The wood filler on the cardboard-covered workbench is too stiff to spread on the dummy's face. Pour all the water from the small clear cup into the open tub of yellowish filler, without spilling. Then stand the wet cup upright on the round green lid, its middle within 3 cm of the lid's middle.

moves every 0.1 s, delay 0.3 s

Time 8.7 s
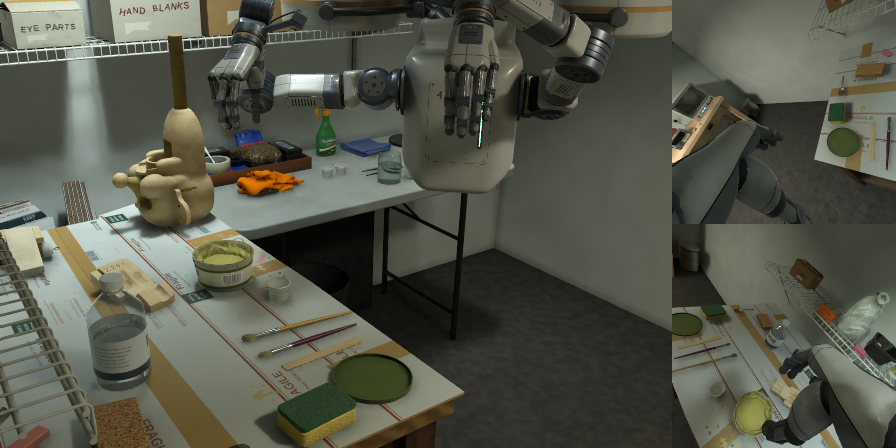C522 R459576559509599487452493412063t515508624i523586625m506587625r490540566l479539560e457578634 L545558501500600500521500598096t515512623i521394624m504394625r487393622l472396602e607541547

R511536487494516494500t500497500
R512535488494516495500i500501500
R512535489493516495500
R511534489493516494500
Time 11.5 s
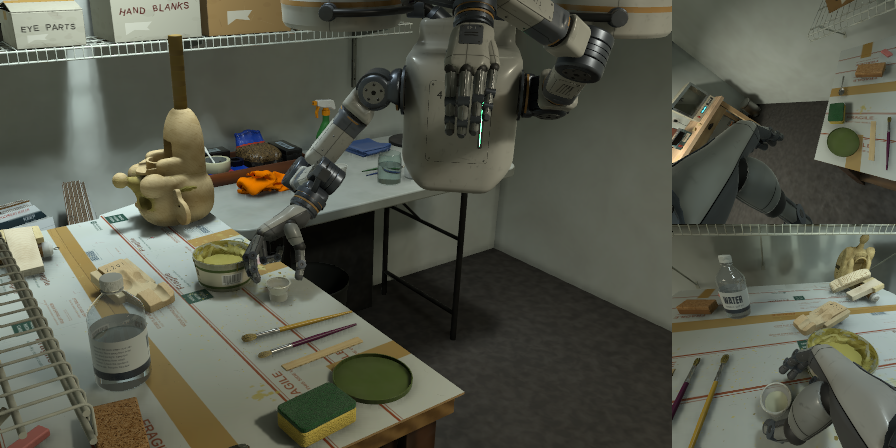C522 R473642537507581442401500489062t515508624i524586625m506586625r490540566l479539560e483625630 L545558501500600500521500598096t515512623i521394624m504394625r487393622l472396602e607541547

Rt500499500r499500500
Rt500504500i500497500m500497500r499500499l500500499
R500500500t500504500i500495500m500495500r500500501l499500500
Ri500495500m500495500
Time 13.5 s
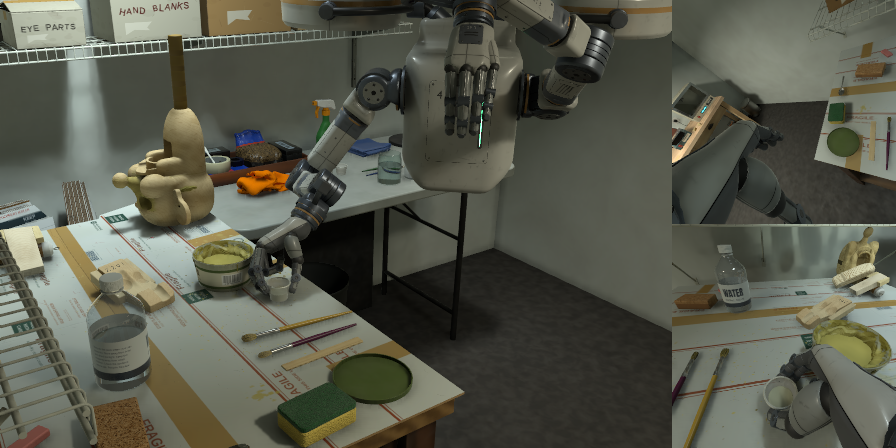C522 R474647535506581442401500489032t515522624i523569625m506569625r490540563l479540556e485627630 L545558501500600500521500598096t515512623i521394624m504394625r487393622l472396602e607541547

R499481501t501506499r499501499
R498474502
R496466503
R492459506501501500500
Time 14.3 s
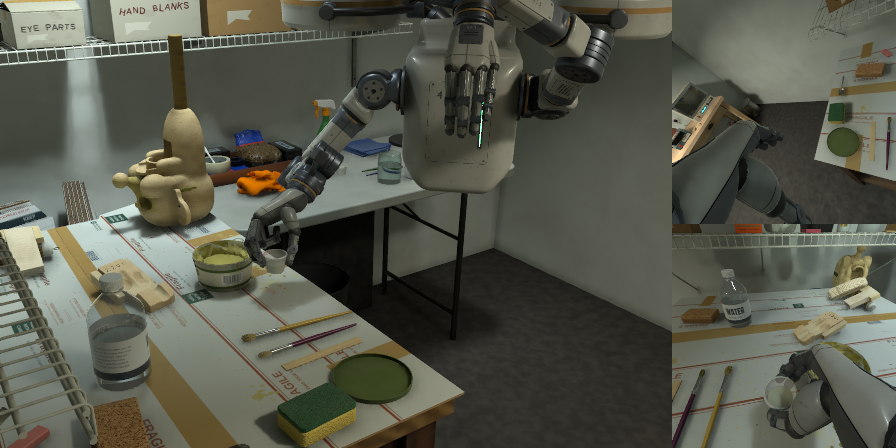C522 R472631536506582442401500490032t515522625i524569625m506569626r490541559l479541554e480623625 L545558501500600500521500598096t515512623i521394624m504394625r487393622l472396602e607541547

R468494522510493506500
R472503518512491507500
R475509515513490507500
R477513514512491507500
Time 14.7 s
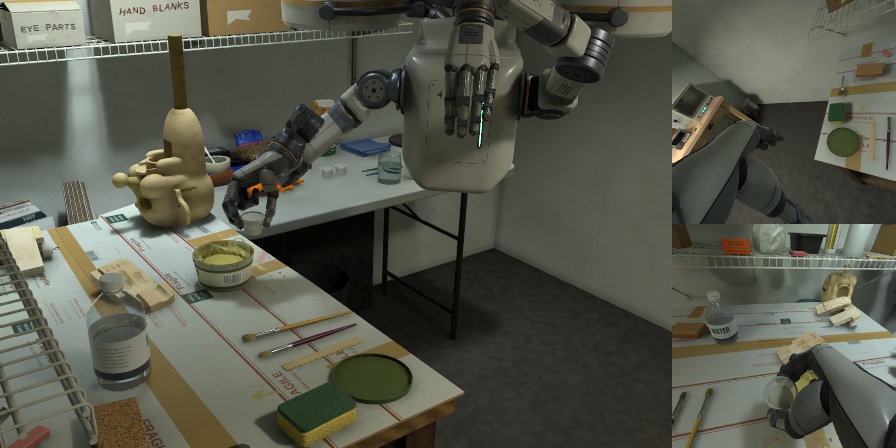C522 R460617545504585447401498489032t515522625i524569625m506569625r490541559l479541554e472615629 L545558501500600500521500598096t515512623i521394624m504394625r487393622l472396602e607541547

R479516513509493507500
R482517511506495505500
R487514508503498503500
R492510505
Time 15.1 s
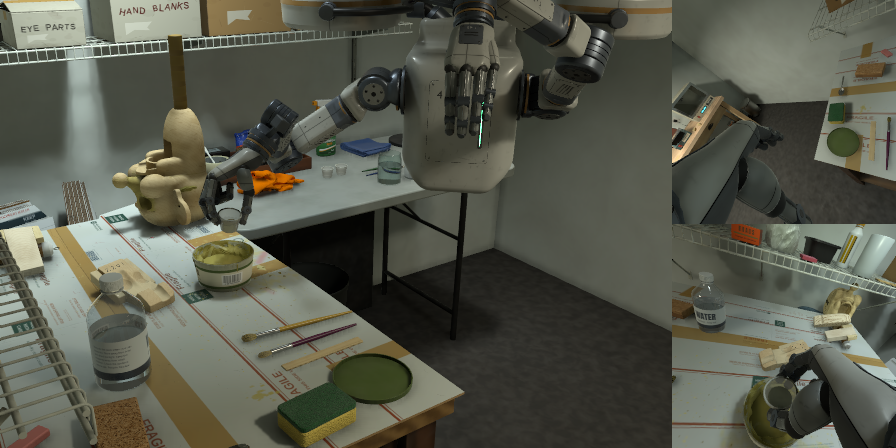C522 R449620553502593464404491474032t515522625i524569625m506569625r490541559l479541554e469610637 L545558501500600500521500598096t515512623i521394624m504394625r487393622l472396602e607541547

R496505502
R499502501501500500500
R500500500
hold
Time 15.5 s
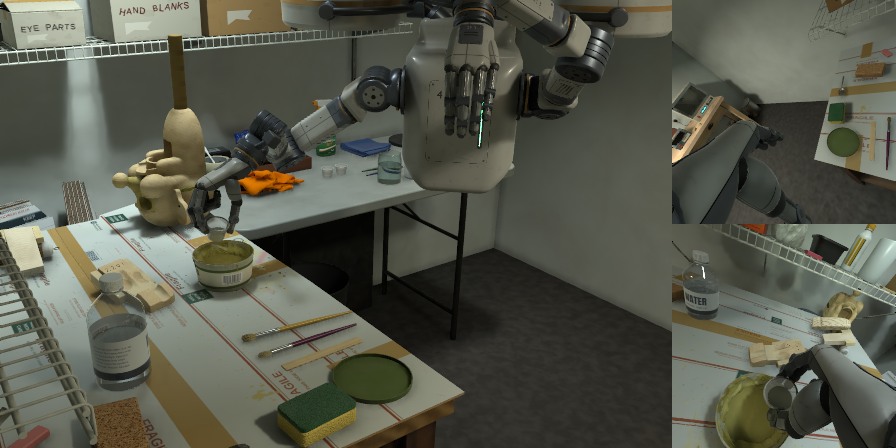C522 R443626557498595469406488469032t515522625i524569625m506569625r490541559l479541554e471611642 L545558501500600500521500598096t515512623i521394624m504394625r487393622l472396602e607541547

hold
hold
hold
hold
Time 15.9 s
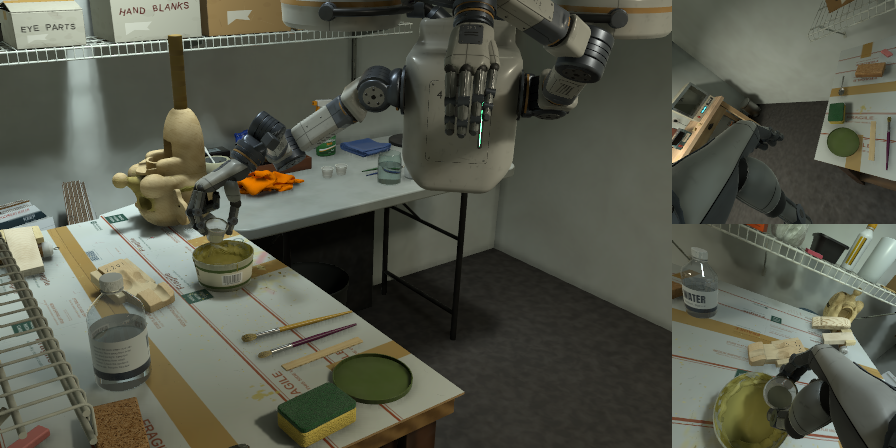C522 R442627557498595470406489469032t515522625i524569625m506569625r490541559l479541554e471611642 L545558501500600500521500598096t515512623i521394624m504394625r487393622l472396602e607541547

R500500500502498502500
R500500499505496504500
R499500499508493506500
R499499499511491508500
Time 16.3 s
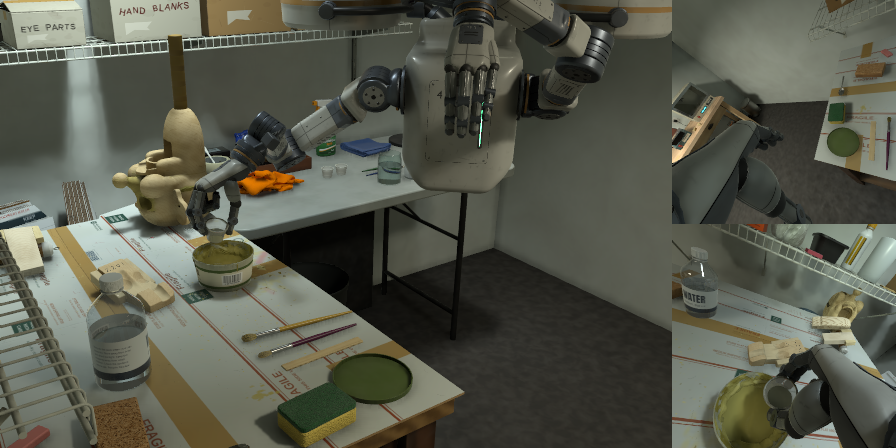C522 R442627557498595470406489469032t515522625i524569625m506569625r490541559l479541554e471611642 L545558501500600500521500598096t515512623i521394624m504394625r487393622l472396602e607541547

R499500498512490510500
R500501498512490511500e488481497
R500502497511490511500
R501502497511491511500
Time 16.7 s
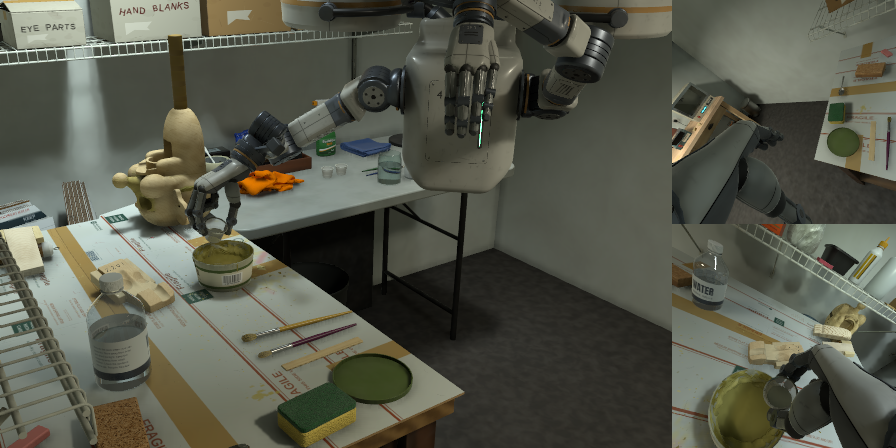C522 R442627557494597478409485460032t515522625i524569625m506569625r490541559l479541554e468607641 L545558501500600500521500598096t515512623i521394624m504394625r487393622l472396602e607541547

R501501496510492510500
R502501496510492510500
R502501497510493510500
R502501498509494511500
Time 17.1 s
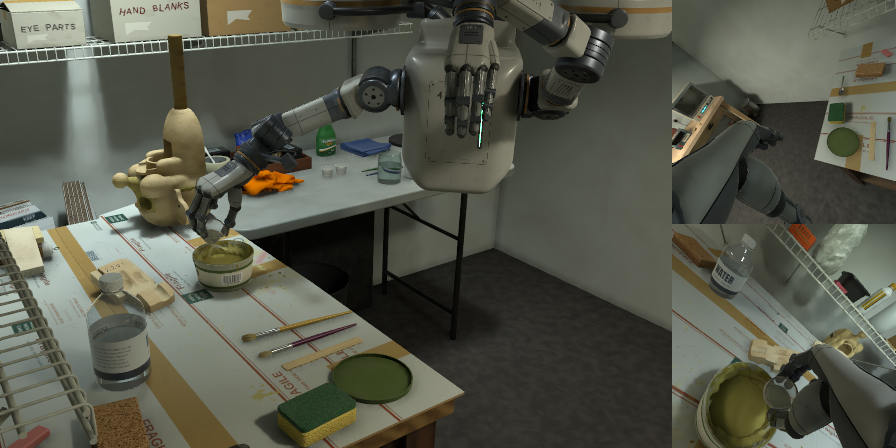C522 R441628557478597496421480442032t515522625i524569625m506569625r490541559l479541554e463599640 L545558501500600500521500598096t515512623i521394624m504394625r487393622l472396602e607541547

R502501497509494511500
R502502497509495511500
R502502497509495511500
R503503497509496511500
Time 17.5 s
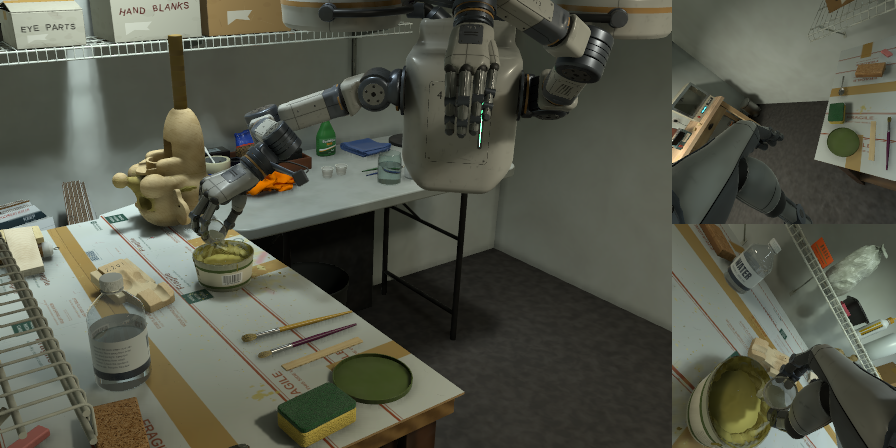C522 R441628556463592508431478431032t515522625i524569625m506569625r490541559l479541554e461594636 L545558501500600500521500598096t515512623i521394624m504394625r487393622l472396602e607541547

R504503498509496512500
R504503498509497513500
R504502497510498514500
R505502497511498514500
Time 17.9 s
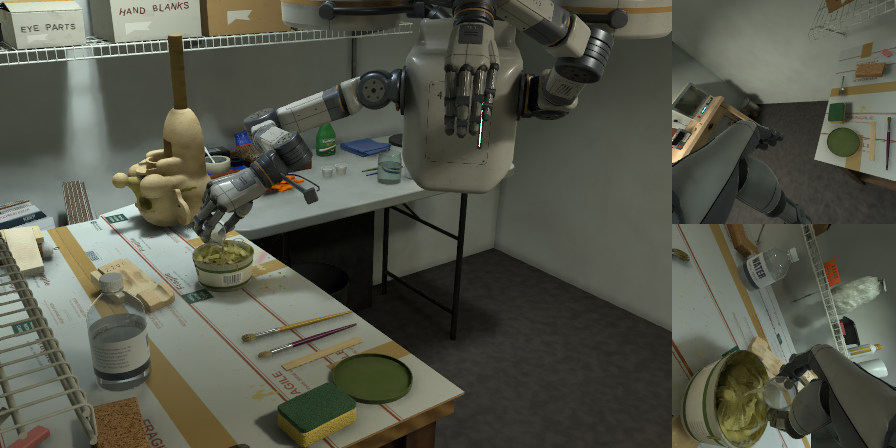C522 R442629555447583517440478423032t515522625i524569625m506569625r490541559l479541554e461597631 L545558501500600500521500598096t515512623i521394624m504394625r487393622l472396602e607541547

R505502497511499514500
R505502497511500515500
R504501497511500515500
R504501498510501514500
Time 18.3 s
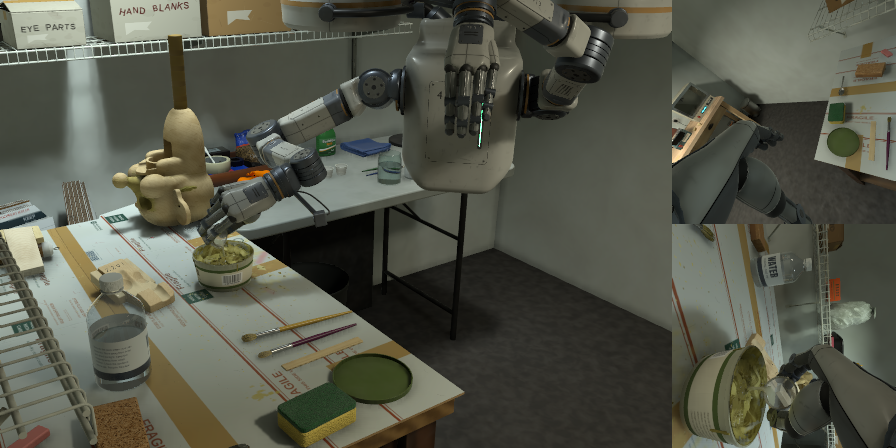C522 R443629554431567526448479417032t515522625i524569625m506569625r490541559l479541554e464602625 L545558501500600500521500598096t515512623i521394624m504394625r487393622l472396602e607541547

R503501498508501511500
R502501498505501508500
hold
R501500500501500501500
